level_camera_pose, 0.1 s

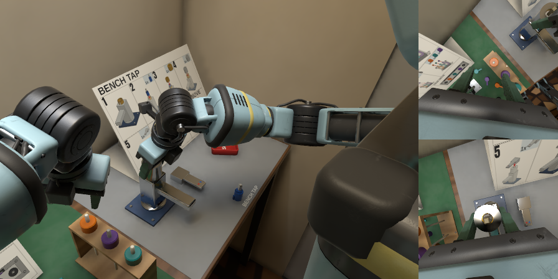R -98 516 524, -30 94 19, 54 0 84, 48. L -200 414 332, -19 95 25, 98 18 6, 62. Base. Camera 654, 5 62 78, 100 -9 0
R476629381470594519554500584048 L450603333481595525598518506062 B500500500

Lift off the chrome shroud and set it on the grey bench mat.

R476628381470594519554500584039
